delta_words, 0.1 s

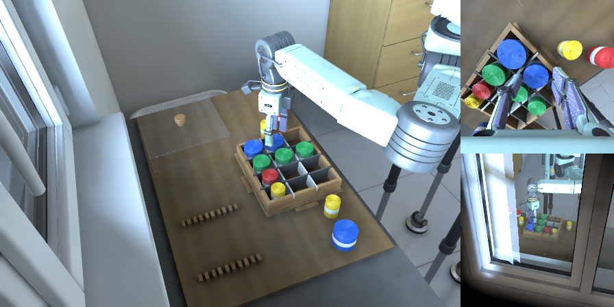R 68 686 764, 0 100 0, 43 0 90, 56. Base. Camera 781, -5 70 71, 100 7 0

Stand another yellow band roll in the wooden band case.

R left 6 up 15 away 30 tipaway 0 close 7 B500500500
